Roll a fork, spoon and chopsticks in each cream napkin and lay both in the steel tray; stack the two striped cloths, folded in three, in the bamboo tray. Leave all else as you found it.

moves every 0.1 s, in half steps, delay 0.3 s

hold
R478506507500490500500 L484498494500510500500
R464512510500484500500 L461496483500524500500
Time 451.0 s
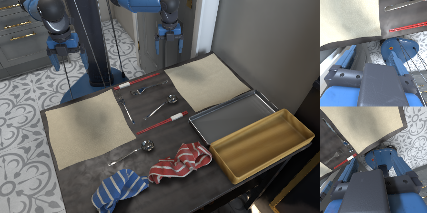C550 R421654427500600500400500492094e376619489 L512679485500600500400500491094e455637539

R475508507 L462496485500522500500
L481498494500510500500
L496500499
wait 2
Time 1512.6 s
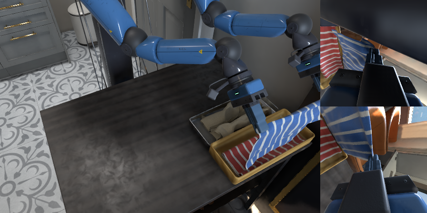C550 R570638343538556427525417450003e481625426 L628638373538556426525417450004e555626474

hold
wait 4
R498510503499504502500 L501510498500504500500
R495522507500506503500 L502520497502506501500
R497528508503506502500 L505524496503506502500
R498526506503506502500 L503526495505506503500
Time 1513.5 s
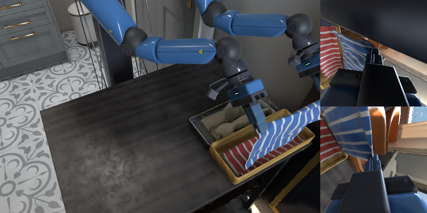C550 R570638343538556427525417450003e481625426 L628638373538556426525417450004e555626474

R499526504504504501500 L502524497
R499526504504502501500 L501522498503502502500
R498524503503502502500 L498520499503502502500
R498522503503502502500 L498518499503502502500
R498518503 L498516503
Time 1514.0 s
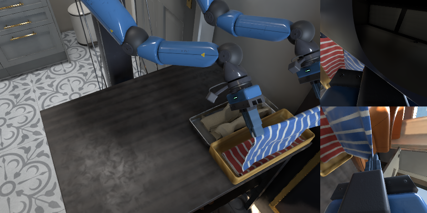C550 R569646345533559426524419446003e481625427 L629646372533559426524419446004e557625473

R495516507503500500500 L497514508503500500500
R494514508 L496512509
R494512508502500501500 L493510510502498501500
R497510508502498501500 L495510511
R497510508 L496510509
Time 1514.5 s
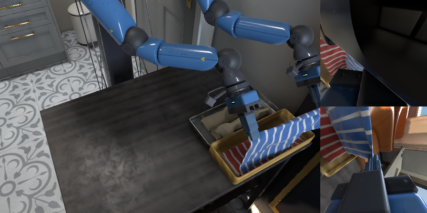C550 R568652346532562428525421444003e481625427 L629650373531562428525421443004e557625473

R497506505 L498506506
R498504503 L499502502
hold
hold
hold
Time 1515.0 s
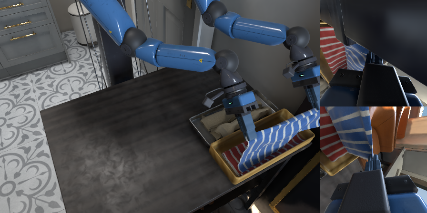C550 R568654348532562429525422443003e480627429 L628653375531562428526422443004e556627475

L499498502
hold
hold
hold
hold
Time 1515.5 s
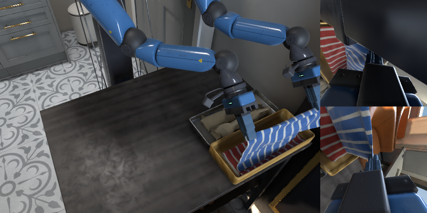C550 R568655348532562429525422443003e479627429 L628653375531562428526422443004e556627475

hold
hold
R502498497 L505498489501502498500
R505496493500502500500 L509496477501504498500
R505496493 L510498475500506500500
R503498495 L509502480
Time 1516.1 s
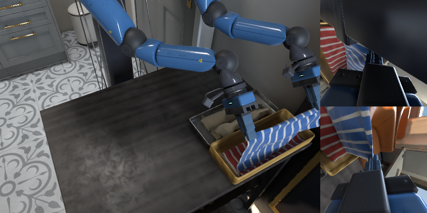C550 R568654348532562429525422443003e479627429 L628653375531562428526422443004e555627475

R502500497498500499500 L508506486498504499500
R501500498498502499500 L502510490
R499502502 L501514496
R499502504 L499512502
R495506507502498501500 L496510509502500501500
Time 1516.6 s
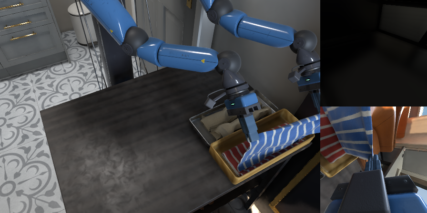C550 R569654346531562428525422443003e481625428 L630653369529562427523422442004e559621471

R494508508 L493508517502498501500
R492508511 L490504522503498500500
R492508514502498501500 L488504524503498500500
R494508513 L490504522502498501500
R494508513503498500500 L490504522502498501500
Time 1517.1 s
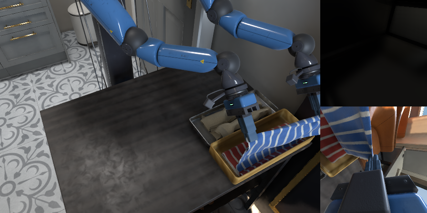C550 R568656347531562428525422443003e480626428 L630657370529562427523422442004e559622472

R494510513 L491504520502498501500
R493508510502498501500 L490504518
R493506510 L490504518502498501500
R493506510500498500500 L493502517
R497504508 L495502511
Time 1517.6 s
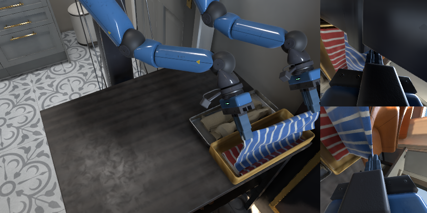C550 R566658351532564430526423442003e478629430 L627658376530564429525423441004e555628476

R499502504
L499498502
hold
hold
hold
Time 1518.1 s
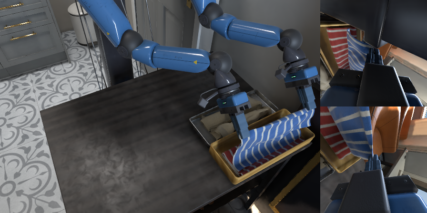C550 R565660353533564431527423442003e476631431 L625659380530565430526424441004e553631479

hold
L500500500
hold
hold
hold
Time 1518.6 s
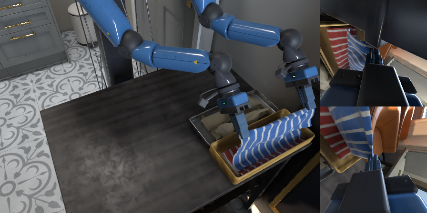C550 R565660353533564431527423442003e476631431 L625659380530565430526424441004e553631479

R494508508503500502500 L495506511503498500500
R489516519506498502500 L490516522504498501500
R488518524506498502500 L487520525506498502500
R490518522505500503500 L487518525
R490518522505500503500 L487518525505500503500
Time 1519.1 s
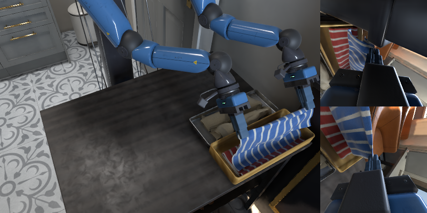C550 R565661354532566432528425441003e476631432 L624660381531566431526425440004e552631479

R488518521506498502500 L489520526505500503500
R488520521508498503500 L488520524506498502500
R487520522507500505500 L487520525508498503500
R488518524507500505500 L487518525508500503500
R490518522508500503500 L487520525508500503500
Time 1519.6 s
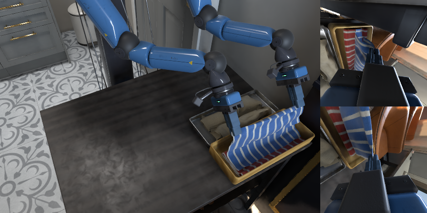C550 R561666360532570436531429437003e473634434 L621666388530569434528428437004e549635483

R489516519506500502500 L490518522506500502500
R490514518505500503500 L489514519505500503500
R494510513 L492510514503500502500
R497506508502500501500 L495504507
L499502502502500501500
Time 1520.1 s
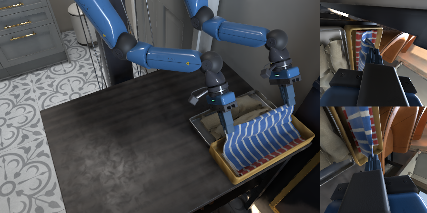C550 R558671366529575440533433433003e470636436 L618671395528574439531433432004e546638487

hold
hold
hold
hold
R500504500503500500500 L500502500
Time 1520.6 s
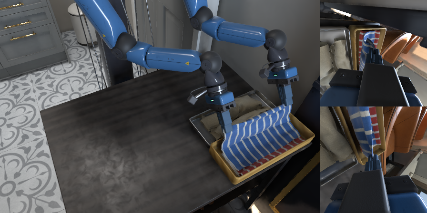C550 R558673367529576441534435432003e470636437 L617672396527576440532434431004e546639488

R500508497 L500506500503500500500
R502510494 L501508498
R503510492502498501500 L502508494502500501500
R506508487 L505510489502500501500
R508506481502500501500 L508508481
R510508478 L510508478502500501500
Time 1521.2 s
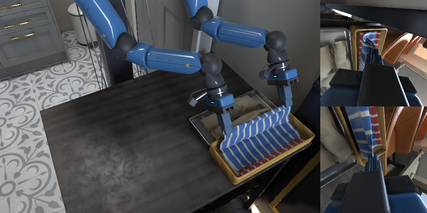C550 R558675367529576442534436432003e470636436 L617673396527576441531435431004e546638487

R512510476503500500500 L513508478
R513512478504500501500 L512512479503500500500
R509516480 L509514480503500500500
R508516481502500501500 L508516481502500501500
R507516483 L507518483503500502500
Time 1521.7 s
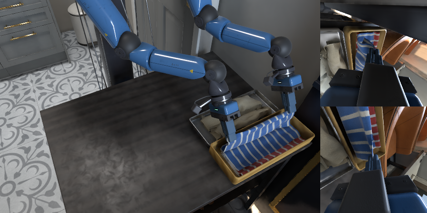C550 R561677361529578444535437430003e474633433 L620676390527577442532437430004e549635483

R508516486502500501500 L509518484
R506518487 L506518487
R505516489502500501500 L504516491502500501500
R503512492 L503514492
R502508497 L503508495
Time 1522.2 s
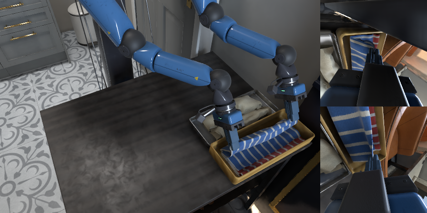C550 R564682356528579446535439429003e478628428 L623681385526579444533439428004e553629477

R501504498 L501504498
R501500498503500500500 L501500498
hold
R500500500500500500500
hold
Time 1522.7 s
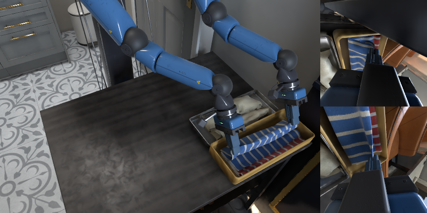C550 R564685355527580446536440429003e480625426 L623684384525580445533439428004e555627475

hold
hold
R501504496 L502504497
R503508492497500500500 L503510492
R504510491 L504512491
R504510491498500499506 L506512492498500499510
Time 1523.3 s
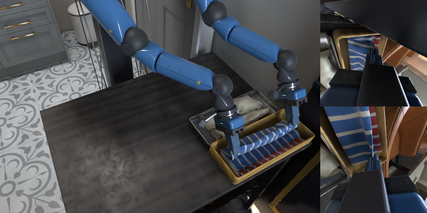C550 R565685354527580447536440428003e481625426 L623684384525580445533439428004e555627475

R504506491498500499500 L505508493498500499505
R502504494497500500512 L502504494498500499511
R502502494 L502502494
R503500495498500499518 L503500495498500499512
R503498492 L503500495
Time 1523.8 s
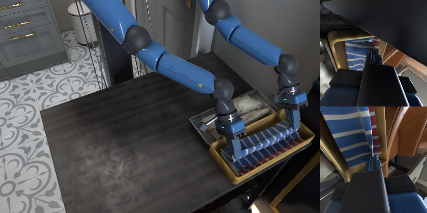C550 R566688352528579445535438430003e483622424 L625687381526579444533439428004e557623472

R502500494498500499500 L503500492
R504498491 L504498491497500500500
R505498489498500499500 L505496489
R505494489 L505494489498500499500
R506492492498500499500 L505492489
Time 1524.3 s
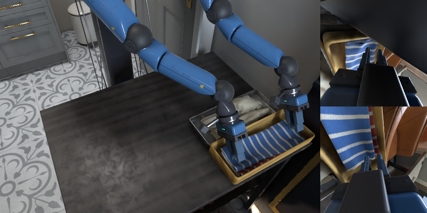C550 R566688350528578444535437431022e484620423 L626688379526578444532438429022e559621470

R505486493 L505488493498500499500
R502482497 L501482498
R500480500 L499482502
R499482502 L500480500
R499488502 L499486502
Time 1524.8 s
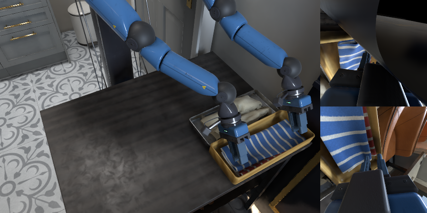C550 R568686347529577443535436432022e486616421 L627686377527577442532436430022e560618468

R499494502 L499494502
R500496500 L500498500
hold
hold
hold
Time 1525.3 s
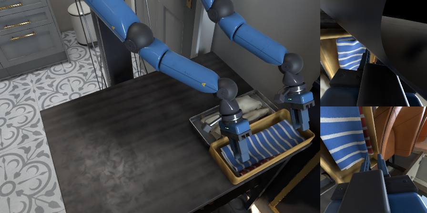C550 R568683348529577443535436431022e485618422 L627682377527577442532436430022e559620469

R488476511500500500504 L488476511500496500504
R475452519500500500508 L477454523500494500508
R464448524 L469446527498494499500
R458450522500498500517 L460450526500496500518
R444462517500498503500 L446462521502496501500
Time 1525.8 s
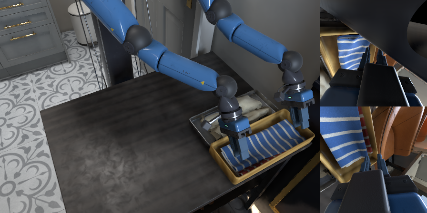C550 R566679349529577443535436431022e483621423 L625679378528577442533436431022e558622471

R430472509502498504510 L435472516502496504514
R421478505502496504500 L424478515502496504500
R413480505502496504510 L418480513502496504510
R411482506504498505500 L415482514504498505500
R411482506504498505510 L415482514504498505510
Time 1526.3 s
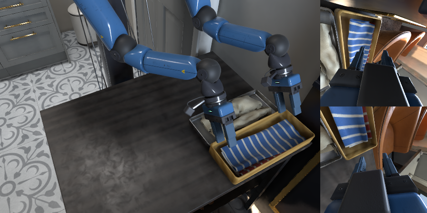C550 R551668353529578444537437432050e470634430 L612668384529578444537437432050e547634479

R412484504504496505500 L415484514504496505500
R413486502503496507504 L413486512504496505504
R411490501 L413490510502498504500
R414494501502498504504 L414494508502498504504
R414496501504498505500 L414496508504498505500
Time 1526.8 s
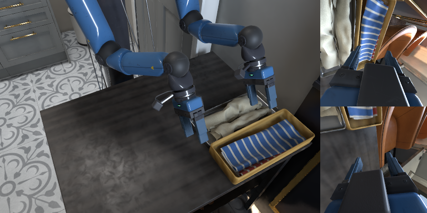C550 R527663355528580447542441431074e455642434 L588663388528580447542441432074e535641484

R414498501504498505504 L411496508504498505504
R414500501504498505500 L412498507502498504500
R414498501503498502504 L412500507503498502504
R416498502503498502500 L412498507505498503500
R416498502504498505504 L411498508504498505504
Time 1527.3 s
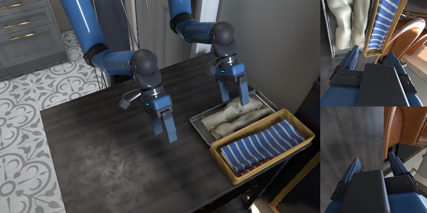C550 R503662355525583450546444431082e443647439 L564662391526583450546444431082e525644489

R416498502504498505500 L411498508504498505500
R417498500502498504504 L412498507504498505504
R422498499502498504500 L419498507502498504500
R432498499502498504500 L429498507503498502500
R453500501503500502500 L453500504
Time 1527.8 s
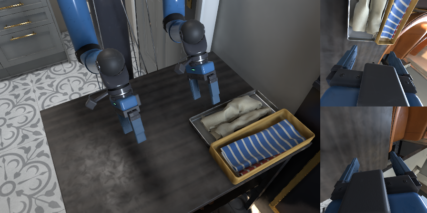C550 R480661356524585453549448430094e434650444 L539661393524585454549448430094e518646491

R476500500502500501500 L474500502
hold
R499500502
L500500500
hold
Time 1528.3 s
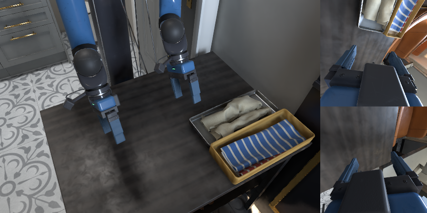C550 R467661356523586455551450430094e430650447 L525661394524586455551450430094e513646491

hold
hold
hold
hold
R500498500
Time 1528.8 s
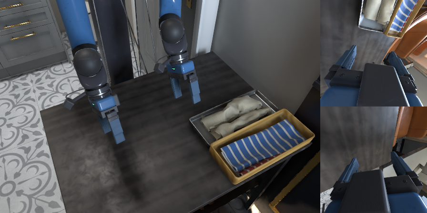C550 R467661356523586455551450430094e430650447 L525661394523586455551450430094e513646491

hold
hold
hold
hold
hold
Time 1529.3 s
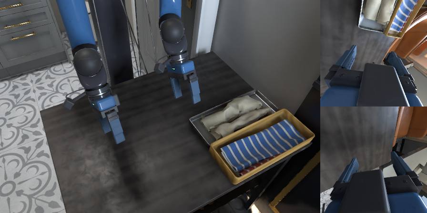C550 R467661356523586455551450430094e430650447 L525661394523586455551450430094e513646491

hold
hold
hold
hold
hold
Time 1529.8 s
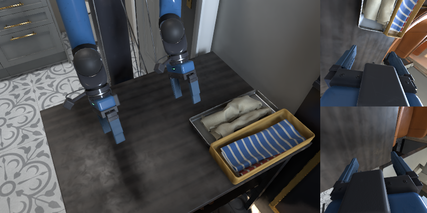C550 R467661356523586455551450430094e430650447 L525661394523586455551450430094e513646491

done
